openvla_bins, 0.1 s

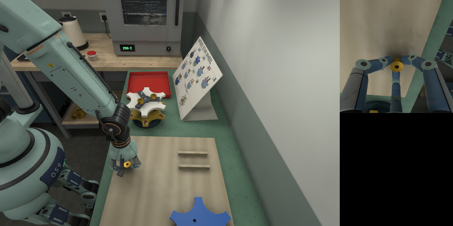R -160 198 651, -4 72 70, -92 -29 25, 21, tips 0 -17 145, 16 10 145, -17 9 146. Base. Camera 631, 3 -72 -70

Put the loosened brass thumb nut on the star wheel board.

128 129 129 128 128 128 42 128 125 129 131 130 129 125 129 129 128 128 128
